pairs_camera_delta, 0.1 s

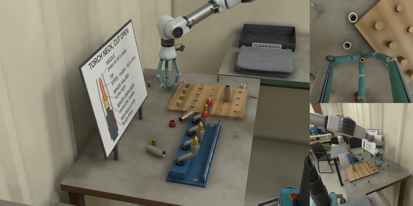R 61 -76 1888, 3 88 48, 7 48 -88, 10, tips 0 -9 199, 11 6 200, -11 6 199. Base. Camera 869, -2 -88 -48

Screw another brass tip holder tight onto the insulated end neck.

position x=-1 y=-21 z=-11 rotation rx=+0.0 ry=+0.0 rz=-0.1 grip=-10 thumb thumb_x=+0 thumb_y=+11 thumb_z=-4 index index_x=-15 index_y=-9 index_z=-6 middle middle_x=+13 middle_y=-8 middle_z=-5
